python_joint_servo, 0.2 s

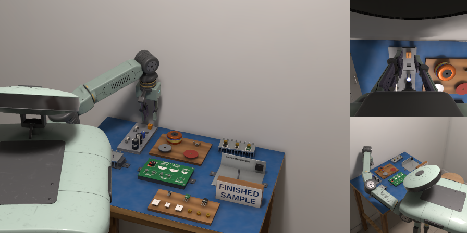R joints -1 108 79 60 86 100 142, 795 -334 73, 17 -7 -98, -39 -92 0, 27. Torso joints 456. Base. Camera -1176 -224 1157, 87 -9 -48, -8 -100 4
arm.servo_j([-0.011, 1.889, 1.376, 1.041, 1.504, 1.747, 2.476])
arm.gripper.move(0.027)
torso.move(0.456)
base.move(0.000, 0.000, 0.000)

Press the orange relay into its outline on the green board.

arm.servo_j([-0.013, 1.889, 1.375, 1.045, 1.504, 1.745, 2.475])
